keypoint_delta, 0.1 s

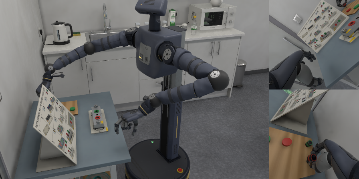R -607 834 1394, -6 100 -2, -27 -3 -96, 22, tips 15 27 124, 23 63 125, 6 64 125, -10 41 57, -21 40 52. L -62 776 983, -25 94 -25, 95 29 13, 66, tips 15 -6 125, 24 -87 125, 7 -87 125, -10 -40 66, -21 -39 59. Base. Camera 897, -1 48 88, 100 2 0

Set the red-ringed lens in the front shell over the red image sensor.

R550494499456496472478495499t502519494i499491497m500493497r499501499l500501499 L500500500505501501496498500t500500500i500501500m500500500r500500500l500500500 B500500500
